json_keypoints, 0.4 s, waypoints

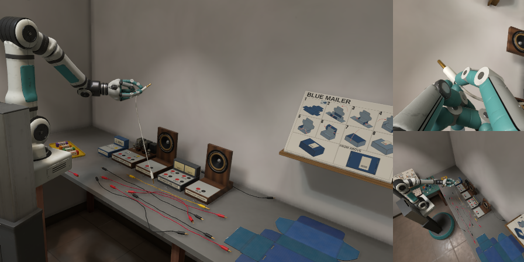R 514 -220 510, 52 -85 0, 51 32 -80, 18, tips 0 21 113, 8 -5 143, -15 -16 86, -6 5 142, -16 -5 147. Base. Camera -771 -934 787, 91 29 -30, 33 -94 9
{"arm": {"points": [451.1, -117.4, 510.2, 503.8, -225.9, 524.8, 523.3, -213.9, 494.6], "thumb": [0.0, 21.3, 113.1], "index": [7.7, -4.5, 143.1], "middle": [-15.2, -15.6, 86.0], "ring": [-6.0, 5.0, 142.1], "little": [-16.1, -5.2, 147.0]}, "base": [0.0, 0.0, 0.000]}

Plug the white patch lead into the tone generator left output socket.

{"arm": {"points": [468.7, -44.5, 502.8, 539.3, -142.6, 516.4, 557.1, -126.1, 485.2], "thumb": [0.0, 28.3, 99.9], "index": [-3.1, 1.9, 135.5], "middle": [-12.2, -16.5, 92.8], "ring": [3.0, -3.3, 133.8], "little": [-15.8, -5.0, 146.8]}}
